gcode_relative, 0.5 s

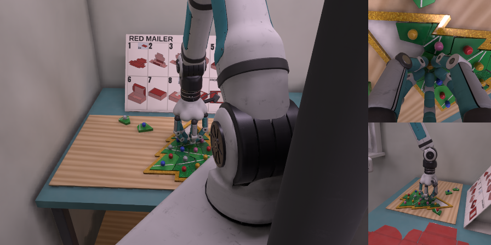R 403 -304 824, 0 0 -100, -26 96 0, 19, tips 0 -17 147, 16 -5 147, 10 14 147, -10 14 147, -17 -5 147. Base. Camera -73 354 1412, 51 -67 -55, -80 -61 0

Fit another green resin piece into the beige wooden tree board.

G91 G1 X37.4 Y4.8 Z50.0 A-0.1 B0.0 C-1.7 S24.8
M100 (thumb) 0.0 -2.9 0.0
M100 (index) 2.7 -0.8 0.0
M100 (middle) 1.6 1.0 -0.1
M100 (ring) -1.5 2.5 -0.1
M100 (little) -1.9 -0.9 -0.1
